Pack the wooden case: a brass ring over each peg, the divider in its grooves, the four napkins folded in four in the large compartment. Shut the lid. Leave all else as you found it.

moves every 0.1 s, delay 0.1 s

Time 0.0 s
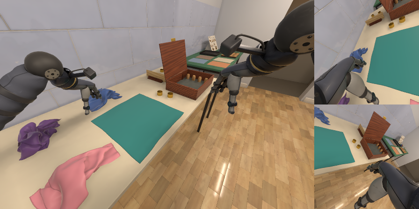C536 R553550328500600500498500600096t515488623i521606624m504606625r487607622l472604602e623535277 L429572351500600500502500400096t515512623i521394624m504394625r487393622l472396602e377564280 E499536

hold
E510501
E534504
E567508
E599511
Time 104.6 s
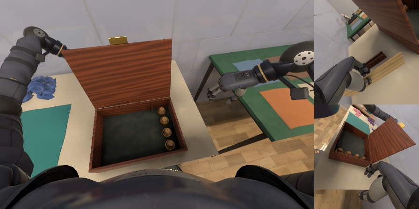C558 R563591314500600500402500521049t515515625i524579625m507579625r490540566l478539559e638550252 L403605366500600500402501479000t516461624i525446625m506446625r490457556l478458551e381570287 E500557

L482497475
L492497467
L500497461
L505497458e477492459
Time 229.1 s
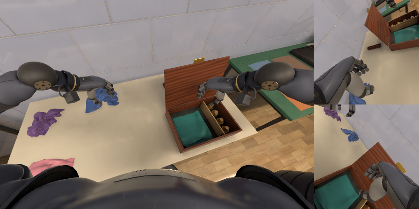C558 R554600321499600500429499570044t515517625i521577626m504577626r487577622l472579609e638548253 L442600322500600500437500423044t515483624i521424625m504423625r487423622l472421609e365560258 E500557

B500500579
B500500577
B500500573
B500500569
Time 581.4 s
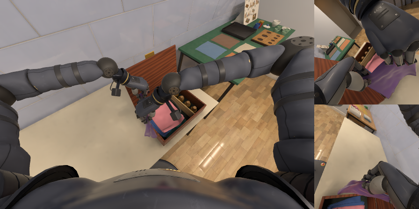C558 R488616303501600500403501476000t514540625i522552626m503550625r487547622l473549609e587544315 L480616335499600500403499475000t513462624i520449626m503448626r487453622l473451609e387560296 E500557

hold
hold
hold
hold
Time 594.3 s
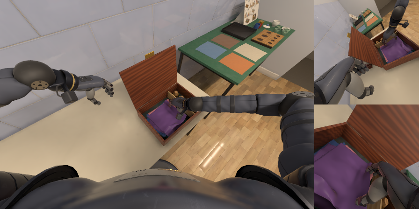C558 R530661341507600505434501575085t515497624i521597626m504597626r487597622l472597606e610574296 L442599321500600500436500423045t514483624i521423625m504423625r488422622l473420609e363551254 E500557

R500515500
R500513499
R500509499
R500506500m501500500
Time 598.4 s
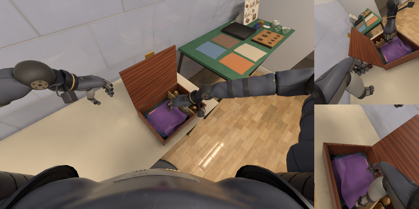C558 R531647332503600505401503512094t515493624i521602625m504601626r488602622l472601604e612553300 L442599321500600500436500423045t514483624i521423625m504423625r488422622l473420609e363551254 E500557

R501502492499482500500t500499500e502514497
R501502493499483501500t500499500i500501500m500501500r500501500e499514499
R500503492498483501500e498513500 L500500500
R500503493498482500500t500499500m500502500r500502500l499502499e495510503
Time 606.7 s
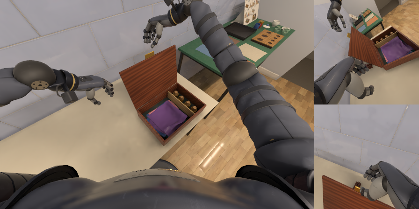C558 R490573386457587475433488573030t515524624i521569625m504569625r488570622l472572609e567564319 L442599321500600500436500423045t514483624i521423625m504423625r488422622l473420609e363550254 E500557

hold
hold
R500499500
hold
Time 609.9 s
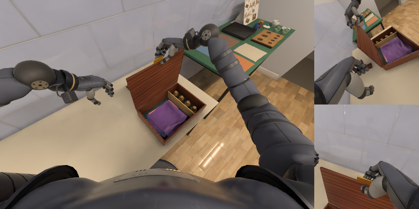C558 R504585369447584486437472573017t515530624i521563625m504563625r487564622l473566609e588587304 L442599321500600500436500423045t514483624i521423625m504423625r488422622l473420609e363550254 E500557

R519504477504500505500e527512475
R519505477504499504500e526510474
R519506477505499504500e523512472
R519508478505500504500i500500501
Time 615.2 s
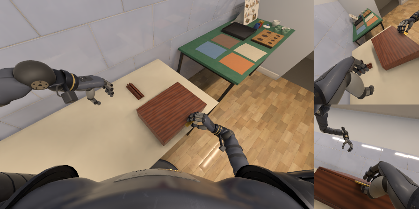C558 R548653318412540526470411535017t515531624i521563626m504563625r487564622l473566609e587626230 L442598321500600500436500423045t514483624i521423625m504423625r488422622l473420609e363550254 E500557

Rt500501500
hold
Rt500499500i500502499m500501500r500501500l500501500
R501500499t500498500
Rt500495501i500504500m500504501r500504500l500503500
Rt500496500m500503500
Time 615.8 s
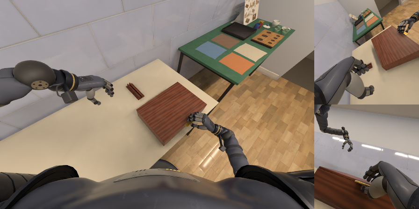C558 R548653318412540526470411535019t515530624i521564625m504564625r487565622l473567609e587626230 L442599321500600500436500423045t514483624i521423625m504423625r488422622l473420609e363550254 E500557

R501500499t500495500i500504500m500505500r500504500l500504500
R501500498t500496500i500503500r500503500l500503500
R501500498t500496500i500503500m500503500r500503500l500503500
R503500497t500496500i500504500m500504500r500504500l500504500
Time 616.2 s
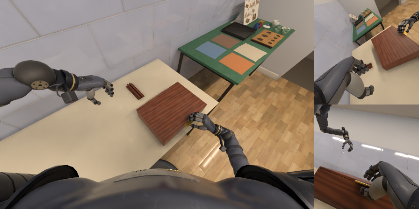C558 R549653317412540526470411535030t515524624i521569625m504569625r487570622l473572609e587626229 L442599321500600500436500423045t514483624i521423625m504423625r488422622l473420609e363550254 E500557

R504499495t500496500i500504500r500504500l500504500
R505499493t500495500i500505500m500505500r500505500l500505500
R507499492
R508499492t500495500i500505500m500505500r500505500l500505500
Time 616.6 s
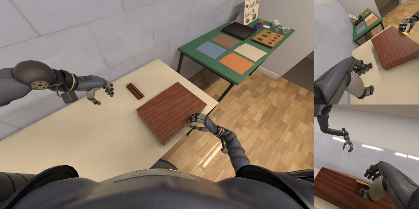C558 R551653314412540526470411535040t515519624i521575625m504575625r487575622l473577610e588625227 L442598321500600500436500423045t514483624i521423625m504423625r488422622l473420609e363550254 E500557

R508500491
R508500491t500495500i500505500m500505500r500505500l500505500
R508499491i500503500e507496494
R508499491t500495500i500505500m500505500r500505500l500505500
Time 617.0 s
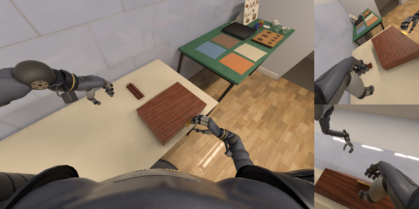C558 R555652310412540526470411535051t515514624i521580625m504580625r487581622l473583610e590624224 L442599321500600500436500423045t514483624i521423625m504423625r488422622l473420609e363550254 E500557

R507499491i500503500m500503500r500503500l500503500
R507497492t500494500i500505500m500505500r500505500l500504500
R507495492t500497500i500503500m500503500r500503500
R506494493t500495500i500505500m500505500r501505499l500503499
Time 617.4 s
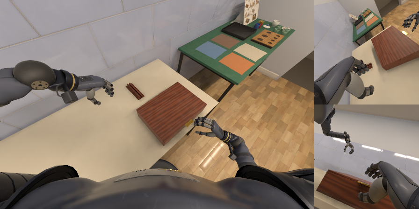C558 R558651307412540526470411535061t514509624i521585625m504585625r487586622l472588609e592622220 L442599321500600500436500423045t514483624i521423625m504423625r488422622l473420609e363550254 E500557

R505493494l500502499
R505492494t501494500i500506500m500506500r500505500l500505498
R505491494t501496500i500503500m500503500
R505492494t500494500i500505500m500505500r500505500l500507498
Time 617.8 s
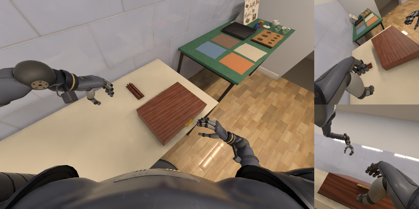C558 R560648304412540526470411535071t515504624i521590625m504590625r488591622l473589609e593621218 L442598321500600500436500423045t514483624i521423625m504423625r488422622l473420609e363550254 E500557

R505492495t500496500l499506498
R505492494t500495500i500506500m500506500r500505500l499507497
R505492494i500504500m500504500r500504500
R505492494t500495500i500505500m500505500r500505500l500505498
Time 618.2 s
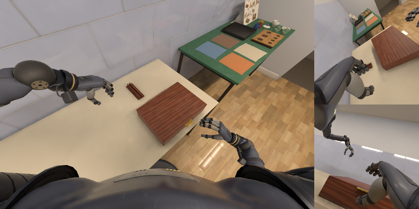C558 R562644301412540526470411535084t515497624i521597625m504597625r488597622l472596607e595619214 L442598321500600500436500423045t514483624i521423625m504423625r488422622l473420609e363550254 E500557

R505491494m500504500r500504500
R505492494t500495500i500504500m500505500r500505500l500505497
R505492494i500503500m500504500r500504500
R505492494t500496499i500504499m500505500r500505500l500504498e506494495
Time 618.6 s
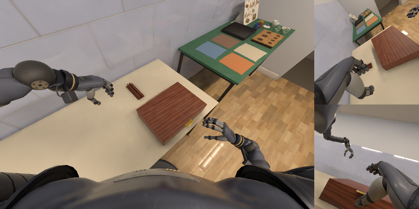C558 R564641299412540526470411535094t515492624i521602625m504601625r487602622l472601604e596618212 L442598321500600500436500423045t514483624i521423625m504423625r488422622l473420609e363550254 E500557

R504493495t500497499l500501500e506494495
R503494496t500497499i500502499m500503500r500503500l500501499
R502496497l500501499
hold
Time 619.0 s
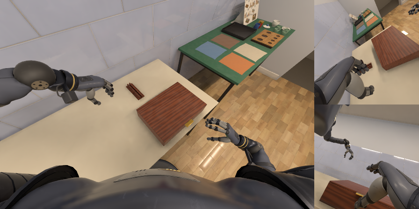C558 R566638297412540526470411535096t515489623i521603625m504606625r487607622l472602603e598615209 L442599321500600500436500423045t514483624i521423625m504423625r488422622l473420609e363550254 E500557

hold
hold
hold
hold
hold
hold
hold
hold
R501500500
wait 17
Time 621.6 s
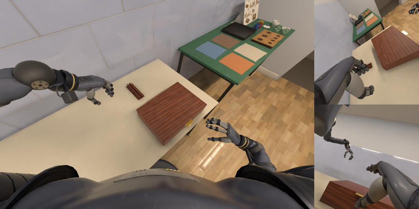C558 R566638297412540526470411535096t515488623i521602625m504606625r487607622l472603603e598615209 L442599321500600500436500423045t514483624i521423625m504423625r488422622l473420609e363550254 E500557

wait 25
Ri500504499
hold
hold
hold
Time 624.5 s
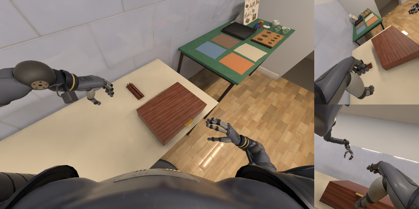C558 R566638297412540526470411535096t515488623i521605624m504606625r487607622l472603603e598615209 L442599321500600500436500423045t514483624i521423625m504423625r488422622l473420609e363550254 E500557

hold
hold
hold
hold
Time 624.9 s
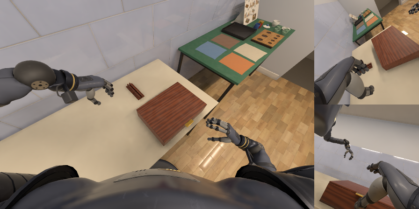C558 R566638297412540526470411535096t515488623i521606624m504606625r487607622l472603603e598615209 L442599321500600500436500423045t514483624i521423625m504423625r488422622l473420609e363550254 E500557

hold
hold
hold
hold
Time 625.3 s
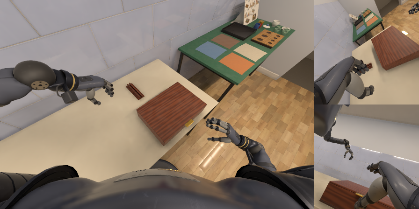C558 R566638297412540526470411535096t515488623i521606624m504606625r487607622l472603603e598615209 L442599321500600500436500423045t514483624i521423625m504423625r488422622l473420609e363550254 E500557

done
